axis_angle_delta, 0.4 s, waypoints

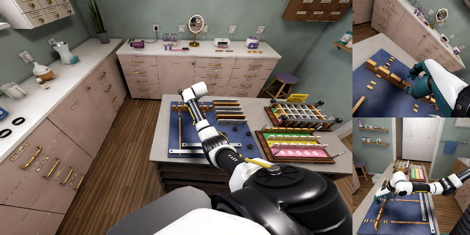R 606 -422 86, 4 -2 -100, 89 -45 4, 25, tips 15 27 125, 23 67 126, 6 67 125, -10 40 66, -21 39 60. Base. Head -26 48. Camera 64 -39 674, 60 -29 -75, -44 -90 0

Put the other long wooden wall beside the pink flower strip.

position: -0.1 -0.4 -3.2; rotation: -0.29 -0.94 0.19 0.2; gripper: 2.5; thumb: 0.0 0.0 0.0; index: 0.0 0.0 0.0; middle: 0.0 0.0 0.0; ring: 0.0 0.0 0.0; little: 0.0 0.0 0.0
base: 0.0 0.0 0.0
